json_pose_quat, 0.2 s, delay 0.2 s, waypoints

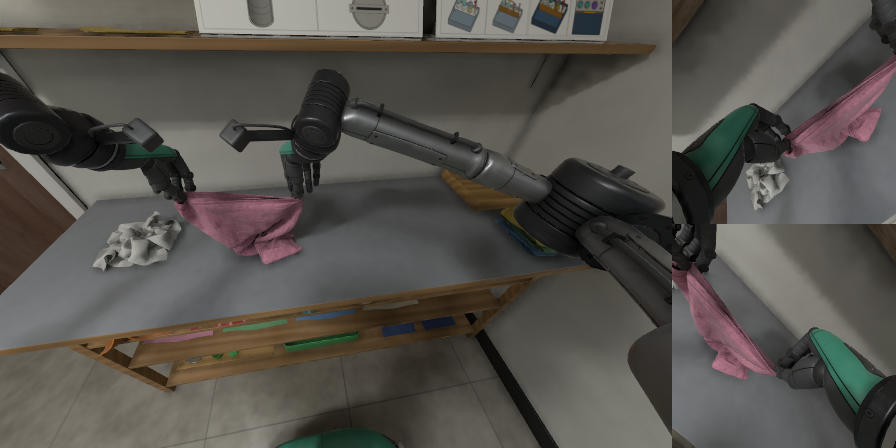R 541 3 1016, 7 2 -100, 96 26 8, 0, tips 13 43 124, 21 46 124, 5 53 126, -13 47 122, -28 48 109. L 544 225 1020, 8 -1 -100, -98 19 -8, 0, tips 16 -50 122, 25 -60 126, 3 -50 123, -12 -51 122, -28 -52 109. Base. Head -9 34. Camera 151 -13 1281, 72 -12 -68, -15 -99 2
{"right": {"position": [0.541, 0.003, 1.016], "rotation": [0.023, 0.607, 0.794, 0.030], "gripper": 0.000, "thumb": [0.013, 0.043, 0.124], "index": [0.021, 0.046, 0.124], "middle": [0.005, 0.053, 0.126], "ring": [-0.013, 0.047, 0.122], "little": [-0.028, 0.048, 0.109]}, "left": {"position": [0.544, 0.225, 1.020], "rotation": [0.030, -0.636, 0.770, -0.028], "gripper": 0.000, "thumb": [0.016, -0.050, 0.122], "index": [0.025, -0.060, 0.126], "middle": [0.003, -0.050, 0.123], "ring": [-0.012, -0.051, 0.122], "little": [-0.028, -0.052, 0.109]}, "base": [0.000, 0.000, 0.000], "head": [-0.151, 0.600]}

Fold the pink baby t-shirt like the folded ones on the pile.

{"right": {"position": [0.541, 0.002, 1.019], "rotation": [0.023, 0.607, 0.793, 0.030], "thumb": [0.020, 0.079, 0.104], "index": [0.018, 0.028, 0.115], "middle": [0.005, 0.041, 0.120], "ring": [-0.013, 0.048, 0.122], "little": [-0.027, 0.049, 0.109]}, "left": {"position": [0.544, 0.225, 1.021], "rotation": [0.027, -0.638, 0.769, -0.025], "thumb": [0.020, -0.079, 0.105], "index": [0.020, -0.039, 0.117], "middle": [0.005, -0.045, 0.120]}, "head": [-0.154, 0.600]}
